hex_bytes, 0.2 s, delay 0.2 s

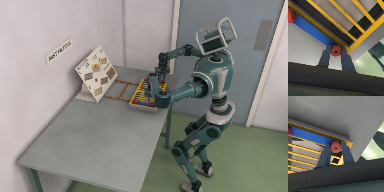R 164 1106 1814, 0 100 1, 96 0 29, 26. L 77 1104 1502, 0 100 -1, 99 0 17, 25. Base. Camera 1171, 1 57 82, 100 -2 0

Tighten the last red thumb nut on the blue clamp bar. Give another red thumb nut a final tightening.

800800800800800800DAD8007FF8007E6802D5DDB3800800800
